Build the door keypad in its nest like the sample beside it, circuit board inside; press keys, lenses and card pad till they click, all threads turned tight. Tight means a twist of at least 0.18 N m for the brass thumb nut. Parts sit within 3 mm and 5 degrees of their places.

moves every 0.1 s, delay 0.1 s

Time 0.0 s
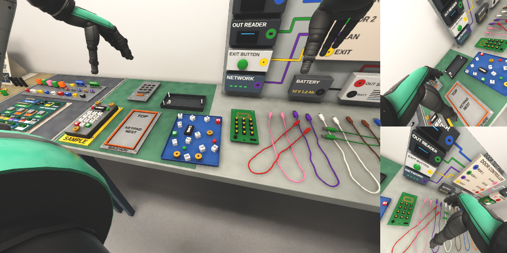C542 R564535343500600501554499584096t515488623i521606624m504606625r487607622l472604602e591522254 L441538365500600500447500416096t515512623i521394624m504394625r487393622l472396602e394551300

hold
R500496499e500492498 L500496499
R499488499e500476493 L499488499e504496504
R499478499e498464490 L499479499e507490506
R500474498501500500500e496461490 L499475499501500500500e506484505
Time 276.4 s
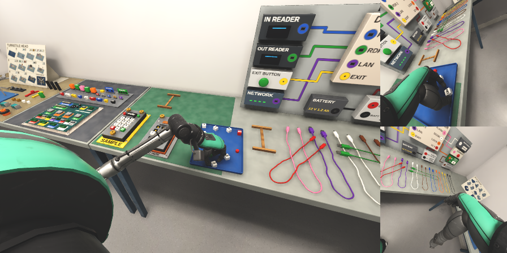C539 R619536232500600500579500561096t515488623i521606624m504606625r487607622l472604602e599540150 L517619344505600502406505468013t515473625i515434625m506456574r490460566l479461559e421592296

L500503500i500505500
Lt500494500i500505500
Lt500494500i500505500
Lt500494500i500506500
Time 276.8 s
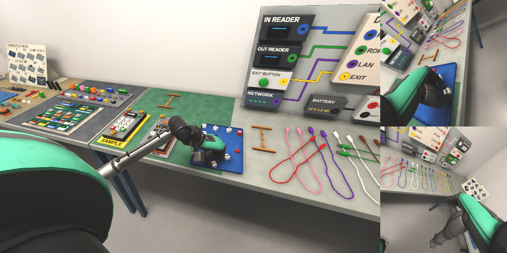C539 R619536232500600500579500561096t515488623i521606624m504606625r487607622l472604602e599540150 L518621344505600502406505468006t515468625i516439626m506456574r490460566l479461559e421592296

Lt500495498i500504498
Lt501490496i502509496m500500498r500500497l500500498
Lt501485494i502514494m500500497
Lr500500497l501500497
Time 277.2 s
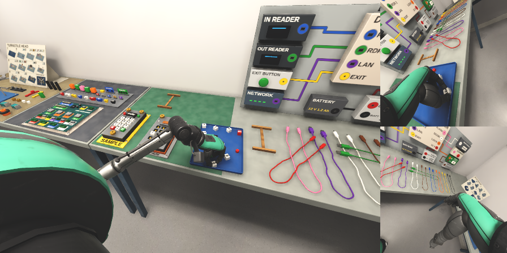C539 R619536232500600500579500561096t515488623i521606624m504606625r487607622l472604602e599540150 L517621344505600502406505468004t515467624i516441625m506456573r490460565l479461558e421592296

L500498500m500500497r500500497
L500487500t502486496m500500497r500500497l501499498
L498475502500499500500m500500497r500500497l501499498
L487467509498495500500
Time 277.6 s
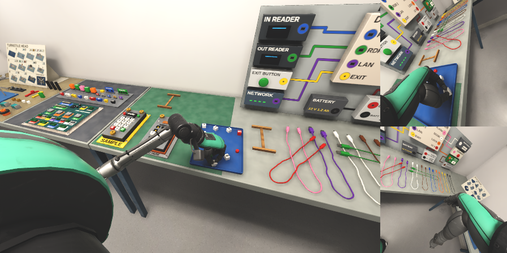C539 R619536232500600500579500561096t515488623i521606624m504606625r487607622l472604602e599540150 L517617344505600502406505467000t516463623i516443625m506456569r490460561l479460556e421592297

L475465519497489500500t499491497i502512495m500500497r500500497l500500498
L462477528496484500500
L454491534496481500500i502513495m500500497r500499497l500500498e482492493
L450499538495479500500e483495490
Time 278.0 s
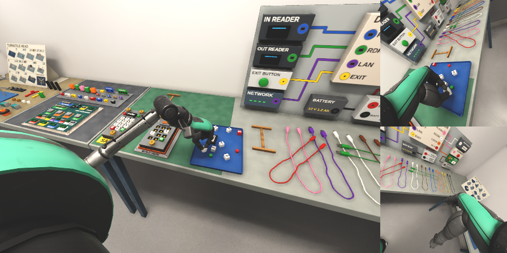C539 R619536232500600500579500561096t515488623i521606624m504606625r487607622l472604602e599540150 L505606353505600499413504451000t516462623i516443625m506456566r491460558l479460553e416587299

L449500538495478500500m500500497l500499498e486495492
L449500538495478501500e489494495
L449500538496478501500m500499498r499499499
L449500539496478501500
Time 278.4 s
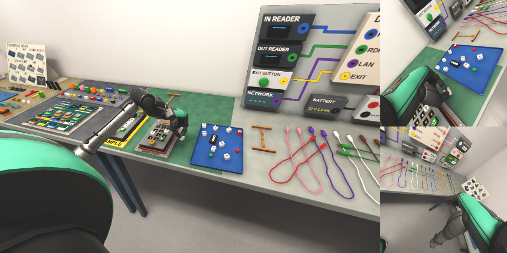C539 R619536232500600500579500561096t515488623i521606624m504606625r487607622l472604602e599540150 L484606368507599493433500426000t516463623i516443625m506456564r491459557l479459551e410585295

L450500538495479501500
L453499536496480501500t499491497r500498499l500499500
L457500533496482501500
L468503524497486501500
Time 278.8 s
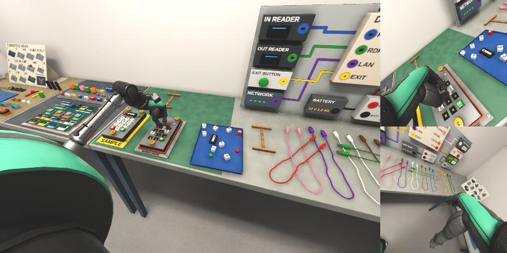C539 R619536232500600500579500561096t515488623i521606624m504606625r487607622l472604602e599540149 L465606382509599489455495411000t516463623i516443625m506455563r490458556l478459551e408582296

L479504515499491500500
L490507507500495501500
L496510503
L499510501
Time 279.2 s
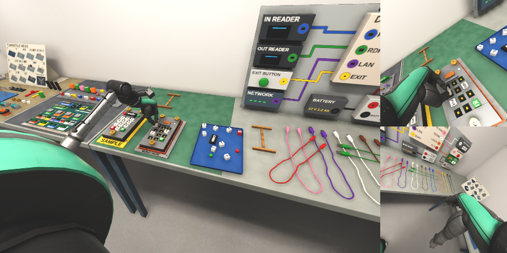C539 R619536232500600500579500561096t515488623i521606624m504606625r487607622l472604602e599540149 L455608389511599487469491405000t516463623i516443625m506455563r490457556l478458551e408581298

L500509500500500500500
L500506500
L500504500
hold
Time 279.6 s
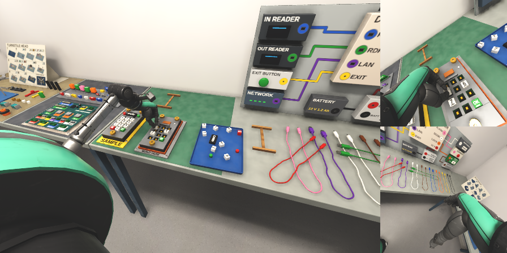C539 R619536232500600500579500561096t515488623i521606624m504606625r487607622l472604602e599540149 L455611389511599487469491405000t516463623i516443625m506455563r490457556l478458551e409582297

hold
Lt498491497
hold
hold
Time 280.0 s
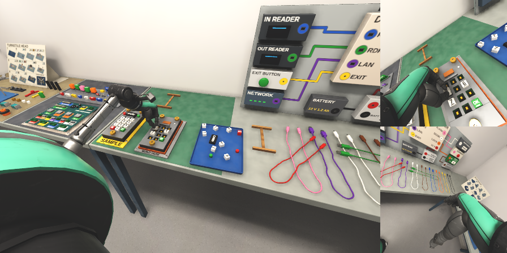C539 R619536232500600500579500561096t515488623i521606624m504606625r487607622l472604602e599540150 L455612389511599487469491405000t515463623i516443625m506455563r490457556l478458551e409582297

L498502500500499493500
L496504500499498487500
L496505500499498490500
L498504500
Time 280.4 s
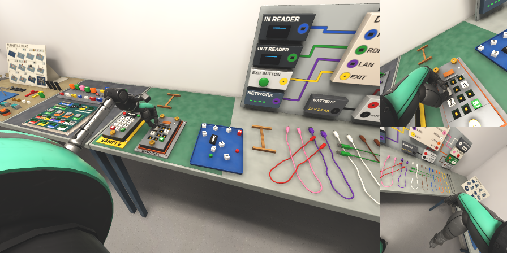C539 R619536232500600500579500561096t515488623i521606624m504606625r487607622l472604602e599540150 L454613389522597487470494405000t515462623i516443625m506455563r490457556l478458551e409584295

L499502502
L499502503500500500500
L499502502501500500500
L500502500503500501500
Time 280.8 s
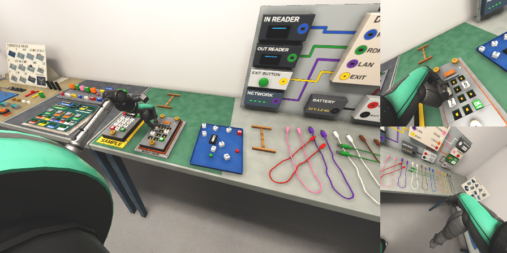C539 R619536232500600500579500561096t515488623i521606624m504606625r487607622l472604602e599540150 L454614390523596487470495405000t515463623i516443625m506455563r490457556l478458551e409584295

L501502497507500504500
L502502496510500506500t499493498i502510496
L502502496509500505500t500498499i501504499
L502501496506500503500t500501500i500499500
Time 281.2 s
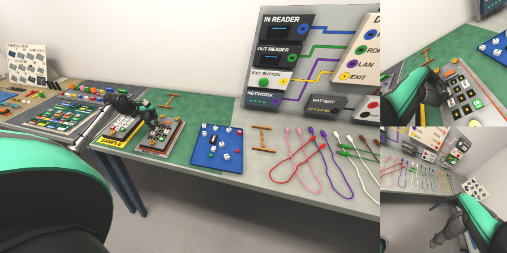C539 R619536232500600500579500561096t515488623i521606624m504606625r487607622l472604602e599540150 L454614389518598498470503405000t515463623i516443625m506455563r490457556l478458551e409586291

L501501498503500502500t500501500
L500500499t500502500i499498500
L500497500t500502500i499497500
L501495500500500501500t500503500i499496500
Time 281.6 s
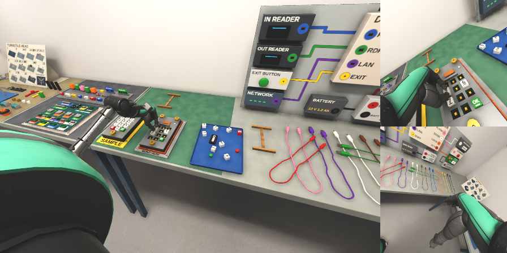C539 R619536232500600500579500561096t515488623i521606624m504606625r487607622l472604602e599540150 L454614388515599502470506405001t515465623i516442625m506455563r490457556l478458551e408587289

L503495500499500508500m500500501r500501501l500500501
L504496499498500515500t501500501i500501501m500502511r500503510l501503509
L502495499499499512500t500497501r500503510
Li500504501
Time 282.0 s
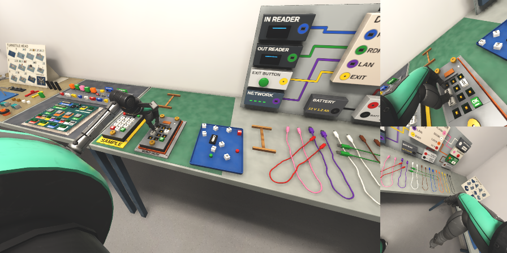C539 R619536232500600500579500561096t515488623i521606624m504606625r487607622l472604602e599540150 L455612388502600500470501405004t515467624i515439625m506457569r490459561l479460556e407584292

L500500500500500501500t500496500i501506500l500500502
Lt500495500i501506500
L500501500i501507499
L500501500t500496500
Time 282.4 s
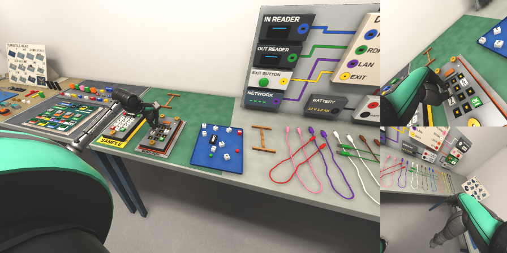C539 R619536232500600500579500561096t515488623i521606624m504606625r487607622l472604602e599540150 L455612388500600500470500404000t515462624i516445626m506457574r490460566l479461560e407583293

L500503500t500496500
L500505500t501496499i501505499
L500506500t501491497i502510497m500500498r500500498l500500498
L500506500t501496498i501506498m500500497r500500497l501500497
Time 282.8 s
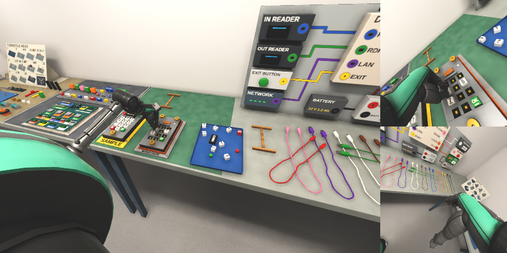C539 R619536232500600500579500561096t515488623i521606624m504606625r487607622l472604602e599540150 L455613388500600500470500404000t515460625i517448626m506457574r490460566l479461560e407584293

Lt501491497i502511496m500500497
L500504499499500500500t501489496m500500497r500500497l501500497
L500504499t501491498i501505498m500500497
Lt501492498m500499498r500499499l500499499
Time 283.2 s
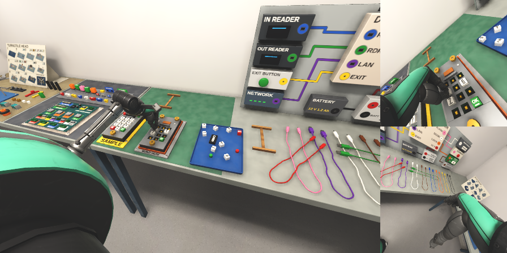C539 R619536232500600500579500561096t515488623i521606624m504606625r487607622l472604602e599540150 L455614388500600500471500404000t515460624i518451625m506457570r490460562l479461556e407584293

L500503499i500504499m500499500
L500501499t500497499i499499500m500500502r500499501l500500501
L500498499t500507500i498489501m500500504r500500502l500500502
L500494500t500513500i497482501m500500505l500500503
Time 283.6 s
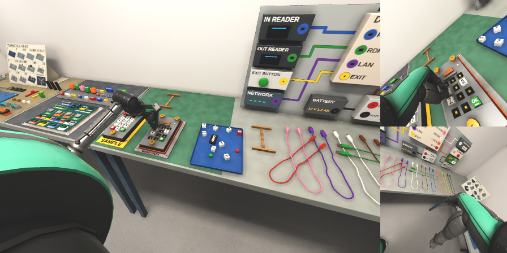C539 R619536232500600500579500561096t515488623i521606624m504606625r487607622l472604602e599540150 L455613388500600500470500404000t515461625i517450625m506456570r490459562l479460556e407584293

L501489500500499500500t500513500i498482500m500500504r500500502l500500502
L511483501500495500500m500500502r500500502l500500502
L524482502500489500500i500496499
L543490505501480500500r500500502l500501501
